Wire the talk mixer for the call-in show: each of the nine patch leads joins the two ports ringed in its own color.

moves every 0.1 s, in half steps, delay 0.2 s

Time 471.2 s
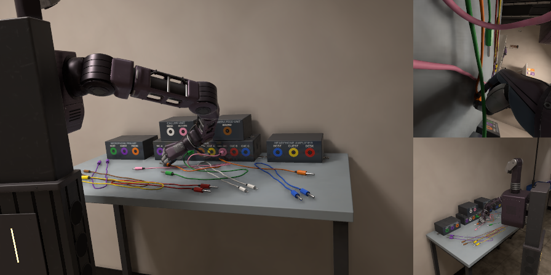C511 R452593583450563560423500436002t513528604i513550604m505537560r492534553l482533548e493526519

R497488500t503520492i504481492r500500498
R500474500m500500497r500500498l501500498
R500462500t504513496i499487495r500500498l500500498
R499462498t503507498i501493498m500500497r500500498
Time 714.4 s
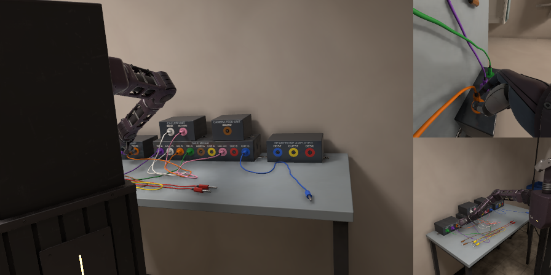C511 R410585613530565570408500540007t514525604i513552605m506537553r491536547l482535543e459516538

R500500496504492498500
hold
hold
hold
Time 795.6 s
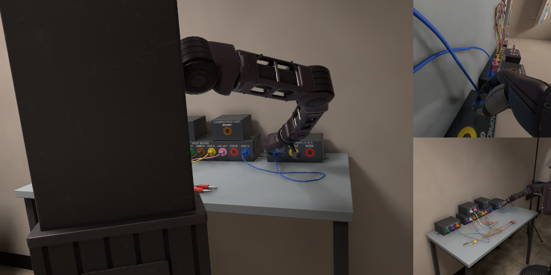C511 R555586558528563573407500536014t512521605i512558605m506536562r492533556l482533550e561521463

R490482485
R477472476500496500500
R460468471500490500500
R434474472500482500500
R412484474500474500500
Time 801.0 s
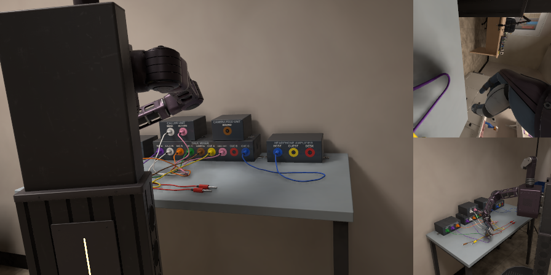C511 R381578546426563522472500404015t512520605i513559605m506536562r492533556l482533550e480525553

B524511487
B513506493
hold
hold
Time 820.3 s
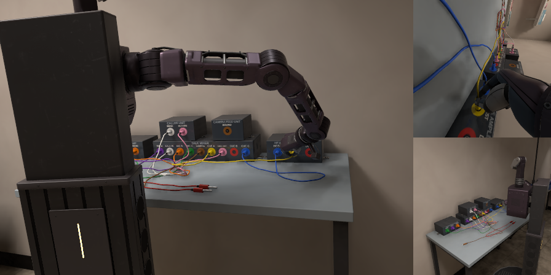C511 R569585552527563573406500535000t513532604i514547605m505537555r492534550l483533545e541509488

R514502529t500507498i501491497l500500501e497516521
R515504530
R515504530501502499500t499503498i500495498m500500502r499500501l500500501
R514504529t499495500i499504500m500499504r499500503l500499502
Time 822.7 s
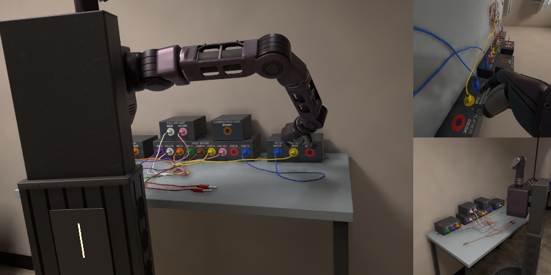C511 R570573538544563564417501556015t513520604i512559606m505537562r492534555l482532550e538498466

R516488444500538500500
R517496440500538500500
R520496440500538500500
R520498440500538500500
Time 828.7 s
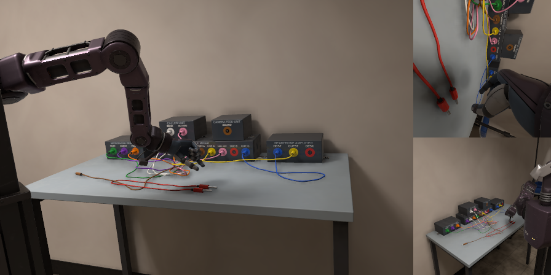C511 R486578510570563467542500591015t513520604i512559606m505537562r492534555l482532550e447490470

hold
hold
R498510498
R502526500
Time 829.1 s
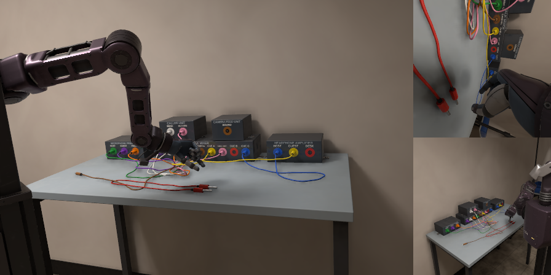C511 R486578510570563467542500591015t513520604i512559606m505537562r492534555l482532550e447490470

R504546500
R504556498500502498500
R504554498e504562492
R500544500
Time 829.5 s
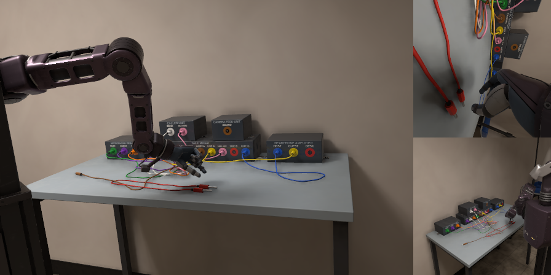C511 R487586510570563467542500591015t513520604i512559606m505537562r492534555l482532550e448497472

R498528498e496560452
R496516498e496544458
Re497524478
R498502500
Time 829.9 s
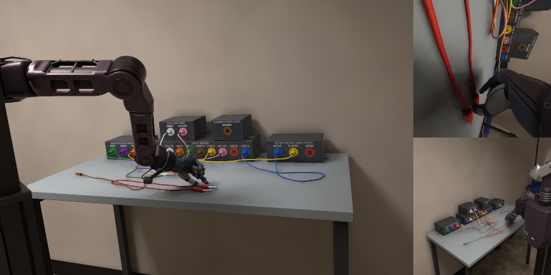C511 R488593509570563467543500590015t513520604i512559606m505537562r492534555l482532550e447508465

hold
R498500500t500506500i500493500
Rt500510500
Rt500505500i501493500
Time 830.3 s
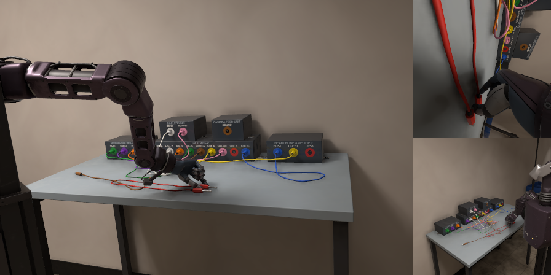C511 R488594510570563467543500590013t513521604i512557606m505537562r492534555l482532550e447509465

Rt500504500i501494500
Rt501503499i501494498
Rt501513496i502486495m500500498r500500498l500501499
R498498500t503522491i504480490m500500497l501500498
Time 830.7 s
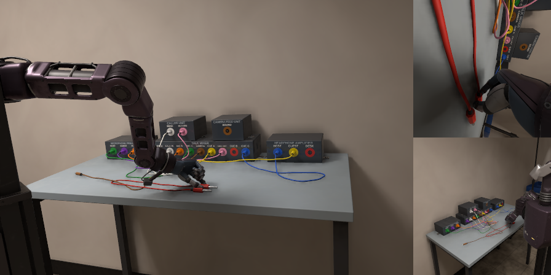C511 R488594510570563467543500590005t512526605i513551606m505537562r492534555l482532550e447509465

R498494500t503524490i504479490r500500498l501500498
R498486500t503524490i504478490m500500497r500500498l501501498
R498472500r500500498l501500498
R498462500m500500497r500500498l500500498
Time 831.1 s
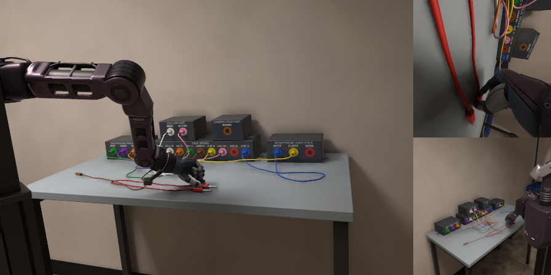C511 R488593510570563467543500590002t513528604i513549605m505537559r492534553l483533548e447508465

R498462500r500500498l500500498
R496470500e500470506
R496482502m500500498r500500498l500500498
hold
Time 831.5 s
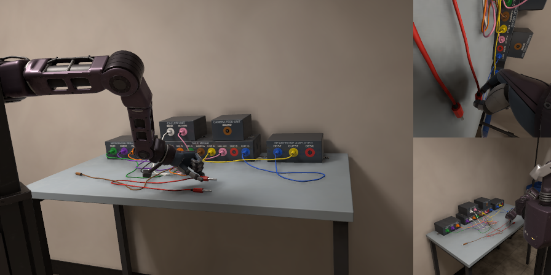C511 R488586509570563467543500590002t513529604i514550605m505537556r492534550l482533545e447501464

Rm500500498r500500498l500501499
hold
Rm500501498r500501499l500501499
R496496502500498500500
R490492508500492500500
R479484519500484500500t504523490r499501499l500501500
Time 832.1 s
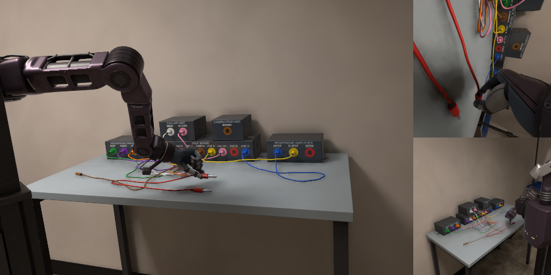C511 R488585510570563467543500591003t513529604i514550605m505538553r492535548l482534543e447500465

R467474532500474500500e499468518
R460468542500466500500e499458522
R454470548500462500500e497464520
R454470548500462500500e496474508
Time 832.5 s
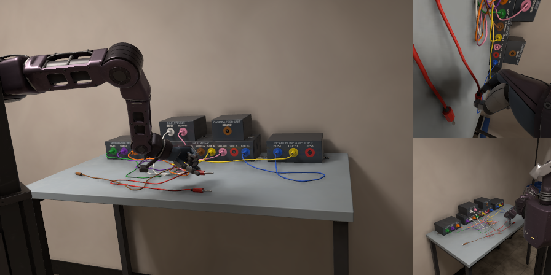C511 R484582515574563477530500595003t513529604i514550605m505538553r491536547l482535543e447494467

R450474548500462500500
R452474548500462500500
R452476550500460500500
R452476550500460498500
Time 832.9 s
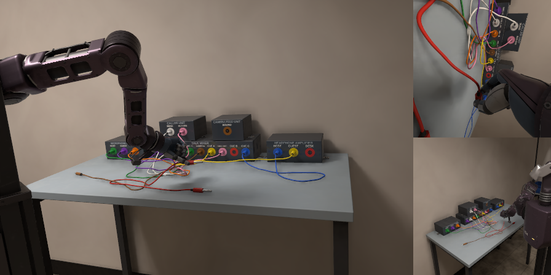C511 R474576525578563497503500600003t513529604i514550606m505538553r491536547l482535543e446489468

R452476550500460500500
R452476550500462500500
R452476550502462500500
R452476550502462500500
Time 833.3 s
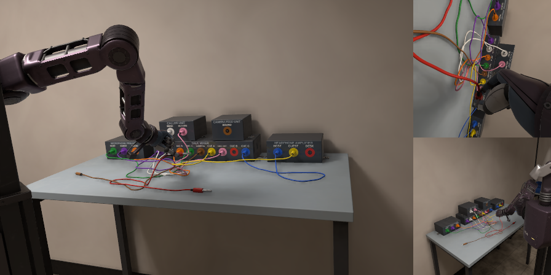C511 R464571538575563521472501596003t513529604i514550606m505538553r491536547l482535543e446486469

R454476550500460500500
R454476548500460500500
R452476548500460500500
R450476544500462500500t505522490
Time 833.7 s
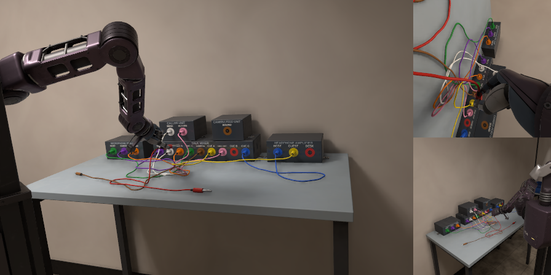C511 R455567547568563539450501587003t513529604i514550606m505538553r491536547l482535543e446485469

R446478537500462500500
R439478529502460500500
R435478523502460500500
R433476521500462500500
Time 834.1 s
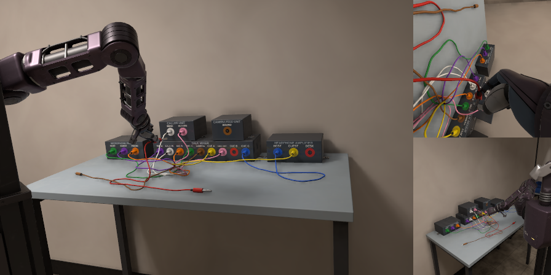C511 R445562556554563555428501570003t514529604i514550606m505538553r491536547l482535543e446487468

R431478521500462500500
R431478521500462500500
R433478521500460500500
R433478523500460500500
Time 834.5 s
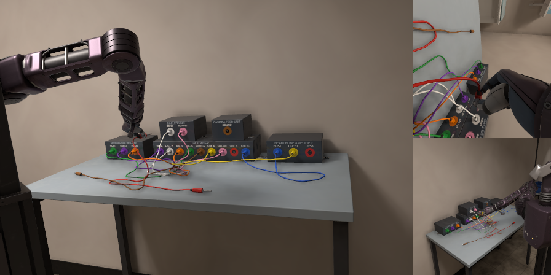C511 R431558561537563568412501548002t515529604i514550606m505538553r491536547l482535543e447492467

R433478523500460500500t502521491
R433478523500462502500
R433478523500462502500
R433478523500462500500
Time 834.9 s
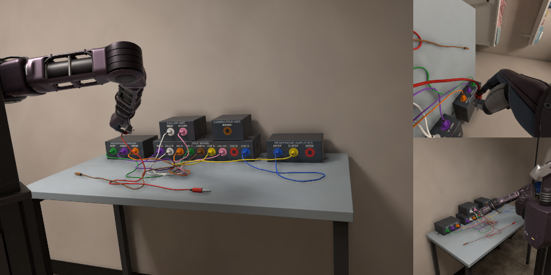C511 R415553566514563577402500518002t515529604i514550606m505538553r491536547l482535543e448499471

R433478523500460500500
R433478523500460500500e496528550
R435478523500462500500e493526556
R435480521500464500500
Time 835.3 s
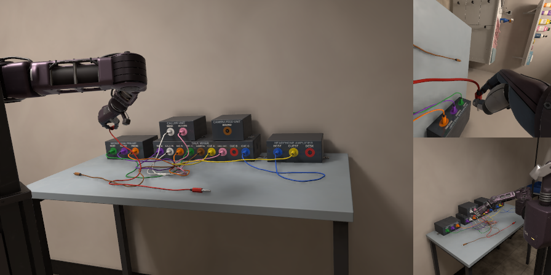C511 R403549571495563578400500493002t515529604i514550606m505538553r491536547l482535543e447505480

R437480521500464500500
R447482516500470500500
R461486512500478500500
R476492507500488500500
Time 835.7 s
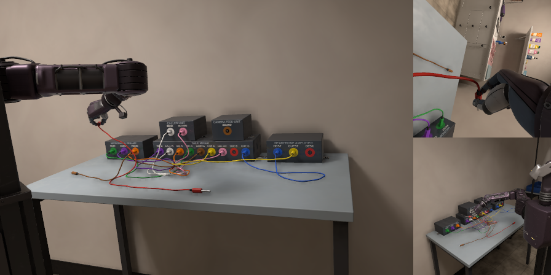C511 R390545575475563574405500468002t515529604i514550606m505538553r491536547l482535543e445507492

Rt501521491i503476489
hold
R498500498500500500500
hold
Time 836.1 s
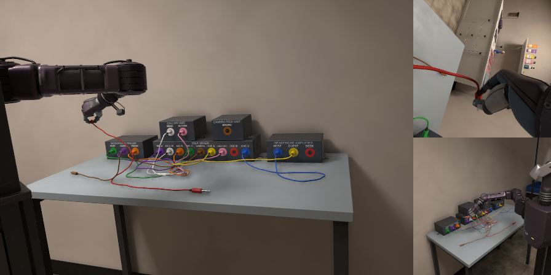C511 R386544576469563572408500461002t514529604i514550606m505538553r491536547l482535543e444507495

hold
B500496495
B500489486
B499480476
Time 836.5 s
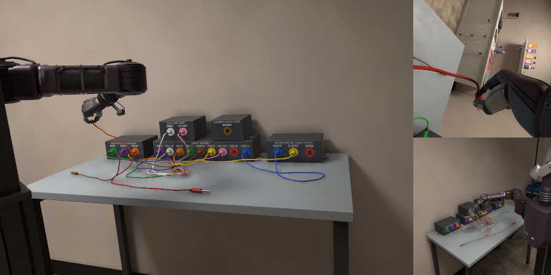C511 R387543576470563572408500461002t514529604i514550606m505538553r491536547l482535543e445507495

B498472467
B498465458
B498459449
B497454443
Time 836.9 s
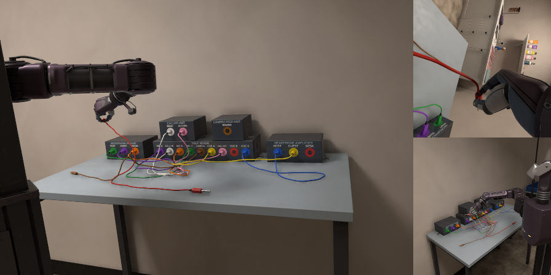C511 R405544578475563574405500468002t514529604i514550606m505538553r491536547l482535543e459507492

R498498498 B496449437
B495446432
B495444429
B495442428
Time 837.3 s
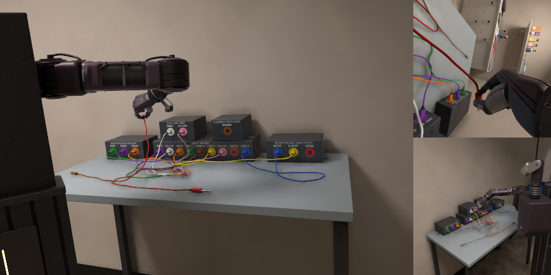C511 R447544578489563577401500485002t514529604i514550606m505538553r491536547l482535543e486507483

B495441427
B495441427
B495444430
B496447434
